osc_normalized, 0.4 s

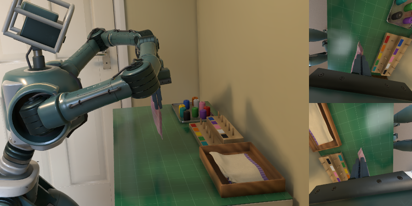R 410 -3 189, 10 0 -99, -99 1 -10, 2. L 414 208 188, 10 0 -99, 99 -1 10, 2. Base. Camera 265 -1465 582, 9 96 -25, 99 -11 -6

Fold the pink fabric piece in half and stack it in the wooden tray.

[0.000, 0.000, 0.000, 0.000, 0.000, 0.000, 1.00, 0.000, 0.000, 0.000, 0.000, 0.000, 0.000, 1.00, -0.012, -0.349, 0.000]
